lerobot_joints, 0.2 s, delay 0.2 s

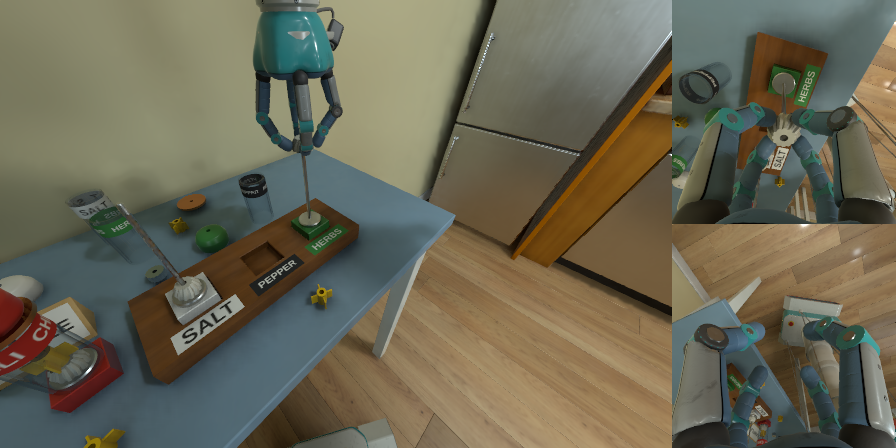R joints 77 110 -70 131 -71 85 76, 296 -414 1125, -1 0 -100, -80 59 1, 49, tips 0 -31 123, 32 0 123, 0 31 123, -32 0 123. L joints 94 14 -85 70 -83 79 -13, 459 -40 1010, 0 0 -100, 5 -100 0, 25, tips 0 19 122, 19 0 122, 0 -19 122, -20 0 122. Torso joints 527. Base. Head -13 42. Camera 158 -18 1128, 73 -16 -67, -22 -98 0
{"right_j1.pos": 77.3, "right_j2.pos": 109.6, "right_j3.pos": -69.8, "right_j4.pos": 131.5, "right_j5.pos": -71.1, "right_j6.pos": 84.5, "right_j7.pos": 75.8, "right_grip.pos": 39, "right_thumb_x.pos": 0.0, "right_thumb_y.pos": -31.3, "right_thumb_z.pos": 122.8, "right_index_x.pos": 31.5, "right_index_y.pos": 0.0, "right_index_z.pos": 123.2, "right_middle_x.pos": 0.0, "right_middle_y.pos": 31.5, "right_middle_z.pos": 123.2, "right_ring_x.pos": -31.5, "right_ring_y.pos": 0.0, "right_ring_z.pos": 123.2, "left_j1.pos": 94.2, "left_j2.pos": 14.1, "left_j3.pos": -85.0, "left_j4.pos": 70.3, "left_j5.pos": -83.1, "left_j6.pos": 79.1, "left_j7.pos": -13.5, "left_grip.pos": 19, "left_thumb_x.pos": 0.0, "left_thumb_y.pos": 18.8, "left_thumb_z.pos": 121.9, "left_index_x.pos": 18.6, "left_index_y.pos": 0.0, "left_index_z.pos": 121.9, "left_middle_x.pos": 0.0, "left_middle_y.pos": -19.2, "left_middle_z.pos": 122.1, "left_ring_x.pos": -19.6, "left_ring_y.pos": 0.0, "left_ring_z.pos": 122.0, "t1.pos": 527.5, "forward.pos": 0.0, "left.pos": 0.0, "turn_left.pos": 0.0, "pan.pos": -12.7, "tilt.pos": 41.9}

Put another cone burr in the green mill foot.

{"right_j1.pos": 77.3, "right_j2.pos": 109.6, "right_j3.pos": -69.8, "right_j4.pos": 131.5, "right_j5.pos": -71.1, "right_j6.pos": 84.5, "right_j7.pos": 75.8, "right_grip.pos": 39, "right_thumb_x.pos": 0.0, "right_thumb_y.pos": -31.4, "right_thumb_z.pos": 122.9, "right_index_x.pos": 31.8, "right_index_y.pos": 0.0, "right_index_z.pos": 123.3, "right_middle_x.pos": 0.0, "right_middle_y.pos": 31.8, "right_middle_z.pos": 123.3, "right_ring_x.pos": -31.8, "right_ring_y.pos": 0.0, "right_ring_z.pos": 123.3, "left_j1.pos": 89.9, "left_j2.pos": 11.6, "left_j3.pos": -88.0, "left_j4.pos": 68.0, "left_j5.pos": -86.2, "left_j6.pos": 75.1, "left_j7.pos": -13.9, "left_grip.pos": 8, "left_thumb_x.pos": 0.0, "left_thumb_y.pos": 12.6, "left_thumb_z.pos": 119.2, "left_index_x.pos": 9.6, "left_index_y.pos": 2.0, "left_index_z.pos": 117.9, "left_middle_x.pos": 0.0, "left_middle_y.pos": -8.5, "left_middle_z.pos": 117.5, "left_ring_x.pos": -9.5, "left_ring_y.pos": 2.0, "left_ring_z.pos": 118.0, "t1.pos": 527.5, "forward.pos": 0.0, "left.pos": 0.0, "turn_left.pos": 0.0, "pan.pos": -12.7, "tilt.pos": 41.8}
